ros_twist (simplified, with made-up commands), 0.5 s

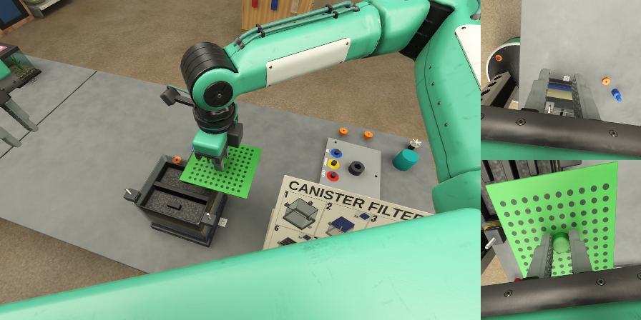R 401 -25 226, -1 -1 -100, 89 -46 0, 20. L 471 331 317, -1 1 -100, 88 -48 -1, 28. Base. Camera 125 -12 632, 55 -11 -83, -19 -98 0

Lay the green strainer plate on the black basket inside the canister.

right_twist: {linear: {x: -0.014, y: 0.151, z: -0.009}, angular: {x: -0.02, y: 0.00, z: 0.00}}
right_gripper: {position: 0.012}
left_twist: {linear: {x: 0.000, y: 0.001, z: 0.000}, angular: {x: 0.00, y: 0.00, z: 0.00}}
left_gripper: {position: 0.028}
cmd_vel: {linear: {x: 0.000, y: 0.000}, angular: {z: 0.000}}
